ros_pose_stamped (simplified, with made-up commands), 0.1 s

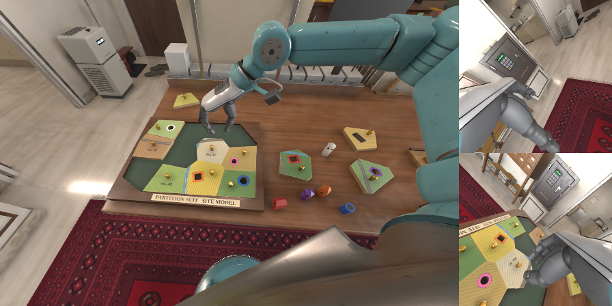R 503 -114 124, 0 0 -100, 35 94 0, 24, tips 15 27 125, 24 66 125, 6 66 125. L 94 540 309, 0 0 -100, -78 -63 0, 96, tips 15 12 123, 21 -106 124, 4 -106 125. Base. Head -22 54. Camera 207 -26 434, 54 -22 -81, -37 -93 0
right_pose: {position: {x: 0.5031, y: -0.1138, z: 0.1238}, orientation: {x: -0.175, y: -0.985, z: -0.002, w: 0.001}}
right_gripper: {position: 0.0237}
right_thumb: {thumb_x: 0.0152, thumb_y: 0.0274, thumb_z: 0.1245}
right_index: {index_x: 0.0237, index_y: 0.0660, index_z: 0.1253}
right_middle: {middle_x: 0.0061, middle_y: 0.0663, middle_z: 0.1252}
left_pose: {position: {x: 0.0945, y: 0.5402, z: 0.3087}, orientation: {x: 0.902, y: -0.433, z: 0.000, w: 0.000}}
left_gripper: {position: 0.0960}
left_thumb: {thumb_x: 0.0152, thumb_y: 0.0120, thumb_z: 0.1231}
left_index: {index_x: 0.0212, index_y: -0.1057, index_z: 0.1242}
left_middle: {middle_x: 0.0041, middle_y: -0.1062, middle_z: 0.1253}
base: {forward: 0.0000, left: 0.0000, turn_left: 0.000}
head: {pan: -0.382, tilt: 0.951}

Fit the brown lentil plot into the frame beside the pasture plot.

right_pose: {position: {x: 0.5032, y: -0.1148, z: 0.1234}, orientation: {x: -0.175, y: -0.985, z: -0.003, w: 0.002}}
right_thumb: {thumb_x: 0.0153, thumb_y: 0.0274, thumb_z: 0.1246}
right_index: {index_x: 0.0238, index_y: 0.0660, index_z: 0.1253}
right_middle: {middle_x: 0.0062, middle_y: 0.0664, middle_z: 0.1252}
left_pose: {position: {x: 0.0947, y: 0.5391, z: 0.3093}, orientation: {x: 0.902, y: -0.432, z: 0.000, w: -0.001}}
base: {forward: -0.0056, left: -0.0264, turn_left: -0.023}
